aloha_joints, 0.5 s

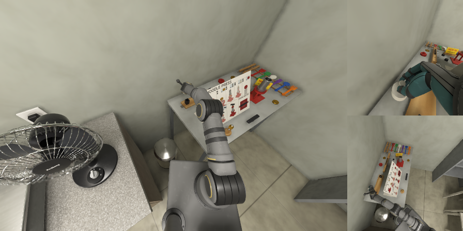R joints -7 65 10 55 -68 27 123, 742 102 99, 44 35 -83, 64 -77 0, 9, tips 12 29 104, 18 51 105, 3 51 105. Torso joints 574. Base. Head 3 54. Camera 13 163 736, 59 3 -81, 5 -100 0
[-0.116, 1.143, 0.180, 0.965, -1.187, 0.469, 2.154, 0.11, 0.012, 0.029, 0.104, 0.018, 0.051, 0.105, 0.003, 0.051, 0.105, 0.574, 0.000, 0.000, 0.000, 0.051, 0.944]

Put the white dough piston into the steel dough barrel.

[-0.189, 0.966, 0.088, 1.226, -1.260, 0.428, 2.349, 0.00, 0.015, 0.043, 0.099, 0.017, 0.041, 0.102, 0.003, 0.046, 0.104, 0.574, 0.000, 0.000, 0.000, 0.049, 0.942]
